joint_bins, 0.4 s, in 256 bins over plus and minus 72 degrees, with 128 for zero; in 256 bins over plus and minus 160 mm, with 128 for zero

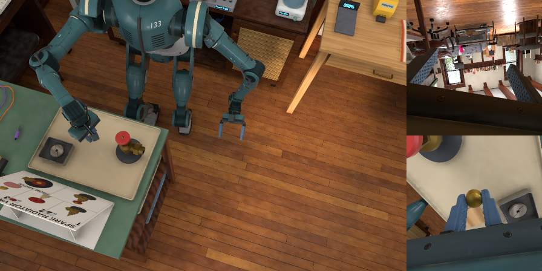R joints 87 22 -74 73 -98 104 -17, 550 -121 961, 0 0 -100, 91 -41 0, 24. L joints 24 58 -121 75 -70 -76 147, 280 442 575, 94 1 -35, 11 94 33, 109. Torso joints 335. Base. Camera 980 361 2121, -40 -4 -91, -16 99 3

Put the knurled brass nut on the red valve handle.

135 124 124 125 134 128 101 32 127 127 128 126 128 128 129 252 131 128 128 128
